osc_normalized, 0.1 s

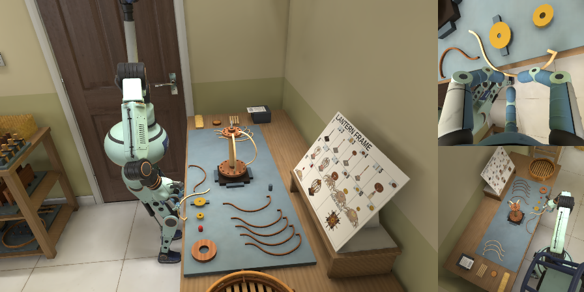R 174 -491 55, 43 27 -86, -63 -60 -50, 25, tips 0 -21 133, 18 11 133, -18 10 133. Base. Camera 315 -1395 851, 4 85 -52, 100 -7 -5

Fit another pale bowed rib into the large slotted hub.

[-0.011, -0.034, 0.020, 0.000, -0.196, 0.026, 0.64, 0.000, 0.000, 0.000, 0.000, 0.000, 0.000, 0.000, 0.000, 0.000, 0.000, 0.000, 0.000]
